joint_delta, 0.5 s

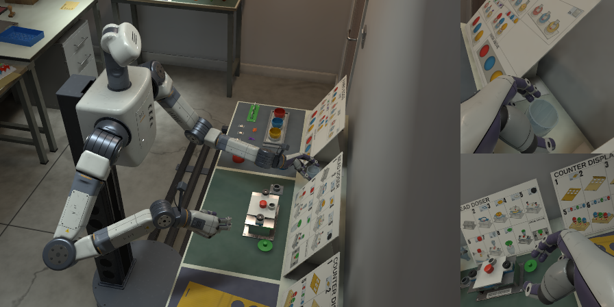R joints -20 48 5 137 39 -44 77, 444 -214 212, 31 75 -59, 92 -38 0, 41, tips 15 19 124, 24 75 126, 6 75 125, -10 41 65, -21 39 60. L joints 28 12 -27 71 -36 -52 139, 740 239 75, 84 -22 -50, -26 -97 0, 71, tips 15 -4 125, 24 -90 125, 6 -90 125, -10 -40 66, -22 -39 59. Torso joints 759. Base. Camera 667 -1271 1405, -14 75 -64, 98 19 2

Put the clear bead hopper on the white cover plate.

R500500500500499501500499t500500500i500500500m500500500r500500500l500500500 L500500499499500500501465t500486500i500515500m500515500r500500500l501500500 B500500500
